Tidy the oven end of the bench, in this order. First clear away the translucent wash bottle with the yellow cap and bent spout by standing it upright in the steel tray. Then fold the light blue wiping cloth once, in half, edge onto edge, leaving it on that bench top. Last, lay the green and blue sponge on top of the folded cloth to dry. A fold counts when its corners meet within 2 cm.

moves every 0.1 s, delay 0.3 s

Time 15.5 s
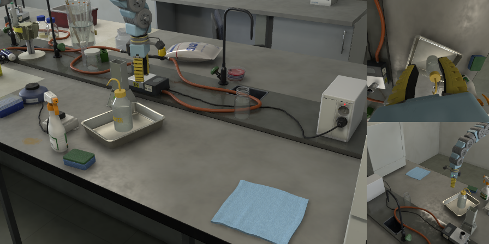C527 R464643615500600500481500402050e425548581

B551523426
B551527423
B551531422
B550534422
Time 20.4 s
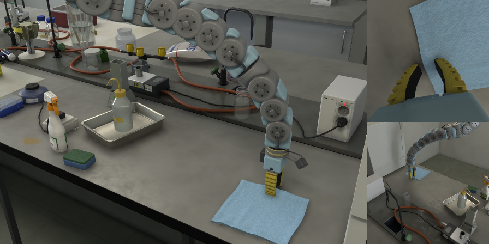C527 R567698516500600499452499412034e533589528

R497505500501500500486
R497505500
R496504499501500500490
hold
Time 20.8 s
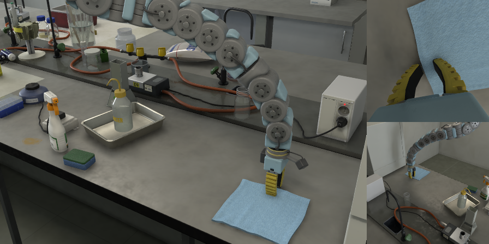C527 R567699516500600499452499412025e533590528

R497504499501500500494
R496501499
R496498499500500500494
R497498499500500500495
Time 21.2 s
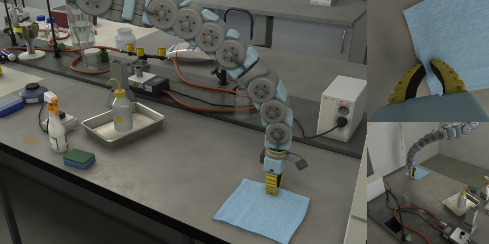C527 R567699516500600499452499412011e533590527

R499498499
hold
hold
hold
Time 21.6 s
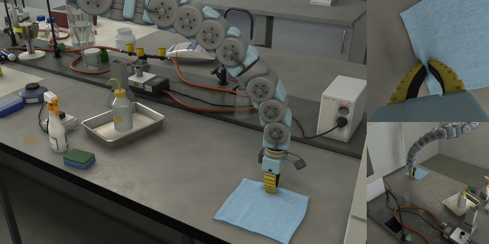C527 R566698515500600500452500412004e533588527

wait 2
R500499499502500499500
R500499499505500498500
R499498499509500495500
R498497499512500493500
R499495497514500492500
